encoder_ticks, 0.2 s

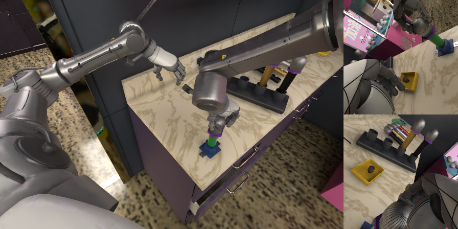R joints 119 11 -112 90 -95 67 -54, 542 108 174, -1 0 -100, 92 -38 -1, 44, tips 14 21 134, 26 82 136, 6 81 135, -11 77 132. L joints 29 69 -16 116 86 -67 -37, 615 361 225, 30 9 -95, -32 95 -2, 60, tips 12 -13 134, 25 -89 135, 6 -89 135, -11 -89 131. Torso joints 842. Base. Camera 123 47 641, 58 36 -73, 52 -85 0
3406,2176,769,3069,972,2810,1428,44,14,21,134,26,82,136,6,81,135,-11,77,132,2381,2839,1862,3365,3030,1287,1627,60,12,-13,134,25,-89,135,6,-89,135,-11,-89,131,842,0,0,2048

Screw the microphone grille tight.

3380,2119,769,2936,1115,2955,1562,30,16,52,125,23,62,131,6,70,132,-11,76,132,2383,2837,1860,3365,3030,1286,1628,60,13,-12,134,24,-89,135,6,-88,135,-11,-90,131,842,0,0,2048
